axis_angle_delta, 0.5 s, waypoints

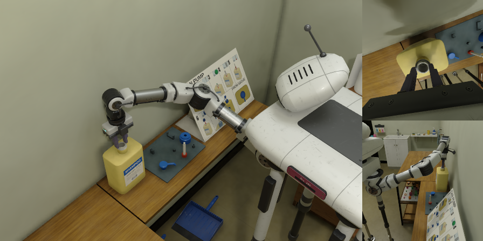R 657 427 238, -1 -1 -100, 5 -100 1, 31. Base. Camera -325 920 1377, 56 -46 -69, -64 -77 -1

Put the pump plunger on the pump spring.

position: -1.0 -4.6 0.4
